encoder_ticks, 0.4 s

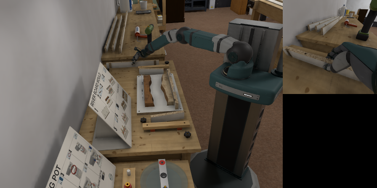R joints 98 81 42 6 53, -26 -831 -5, 42 -46 -78, -74 -67 0, 16, tips 15 31 125, 24 62 126, 7 61 126. Torso joints 714. Base. Camera 1076 344 732, -59 -60 -54, -68 73 -7
3167,2971,2528,2111,2650,16,15,31,125,24,62,126,7,61,126,714,0,0,2048

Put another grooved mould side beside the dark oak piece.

3168,2971,2528,2111,2650,1,17,48,119,22,54,123,6,52,122,714,0,0,2048
